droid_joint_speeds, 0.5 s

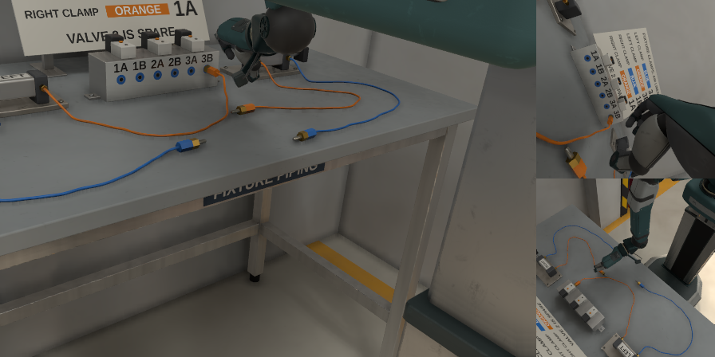R joints 20 71 114 -75 -30, 572 -185 84, 44 -48 -76, 89 11 44, 15, tips 17 26 107, 17 68 108, 6 44 74. Torso joints 818. Camera -226 462 358, 66 -62 -43, -65 -76 9

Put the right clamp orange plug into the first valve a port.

[0.02, 0.14, -0.02, -0.32, 0.34, 0.84, 0.000, 0.000, 0.000, 0.000, 0.000, 0.000, 0.000, 0.000, 0.000, 0.000]
